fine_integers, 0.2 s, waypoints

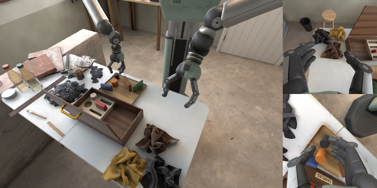R 223 -396 75, 4 -6 -100, -45 89 -7, 41, tips 0 -48 145, 23 6 145, 0 11 147, -23 6 146. L 582 -3 279, 66 -27 -70, -37 -93 0, 79, tips 0 49 145, 23 -48 146, 0 -47 147, -23 -48 146. Base. Camera 978 -32 729, -65 -18 -74, -22 97 -4
22263,-39572,7508,-7302,30333,-1078,4140,0,-4803,14478,2303,586,14543,0,1106,14691,-2303,590,14571,58239,-276,27928,27165,-5261,11365,7890,0,4910,14501,2303,-4783,14648,0,-4750,14686,-2303,-4772,14639,0,0,0

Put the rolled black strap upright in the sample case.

22255,-39476,6118,-7436,30306,-1058,4106,0,-4766,14479,2303,575,14546,0,1094,14694,-2303,593,14494,58290,-286,27904,27167,-5262,11362,7905,0,4925,14493,2303,-4739,14678,0,-4765,14694,-2303,-4780,14631,-4,-1,2
